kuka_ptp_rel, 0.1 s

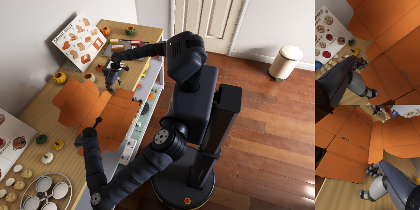R joints 62 43 -73 65 98 -61 -58, 598 -271 869, -4 -13 -99, 34 93 -14, 55, tips 15 12 124, 21 81 125, 4 82 125, -12 82 122, -28 84 109. L joints 54 48 -70 106 41 -69 55, 546 199 908, -10 0 -100, -99 7 10, 80, tips 15 1 124, 21 -94 125, 4 -95 126, -12 -95 122, -27 -95 107. Torso joints 759. Base. Camera -7 539 1951, 20 -55 -81, -95 -30 -3

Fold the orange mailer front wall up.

R: PTP_REL {A1 0.02, A2 0.01, A3 -0.03, A4 0.11, A5 -0.07, A6 0.02, A7 0.12}
R: GRIP(54.8)
L: PTP_REL {A1 0.00, A2 -1.07, A3 0.04, A4 -3.14, A5 0.31, A6 1.55, A7 -1.63}
L: GRIP(79.8)
